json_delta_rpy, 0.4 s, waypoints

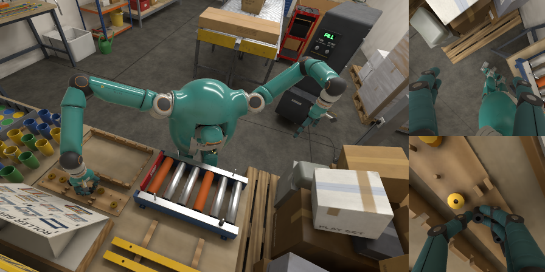R 275 -586 34, 0 0 -100, 46 -89 0, 11, tips 0 -15 146, 12 13 147, -12 14 147. L 253 418 337, 0 0 -100, 45 -89 0, 126, tips 0 75 145, 12 -74 147, -12 -74 147. Base. Camera 773 -252 930, -64 22 -73, 20 97 12

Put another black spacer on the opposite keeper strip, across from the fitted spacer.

{"right": {"position": {"x": 0.0, "y": 0.0, "z": 14.0}, "grip": 0.00, "thumb": {"thumb_x": 0.0, "thumb_y": 9.0, "thumb_z": -4.0}, "index": {"index_x": 0.0, "index_y": -7.0, "index_z": -3.0}, "middle": {"middle_x": 0.0, "middle_y": -6.4, "middle_z": -2.1}}, "base": {"forward": -0.1, "left": 0.0, "turn_left": 0.0}}
